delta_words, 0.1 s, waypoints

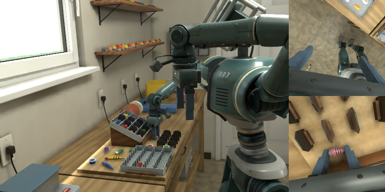R 37 569 1523, 0 100 0, -42 0 -91, 37. L 105 227 816, 0 100 0, -9 0 100, 110. Base. Camera 603, -1 22 98, 100 5 0

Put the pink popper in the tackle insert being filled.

R up 34 near 10 tipaway 0 close 37
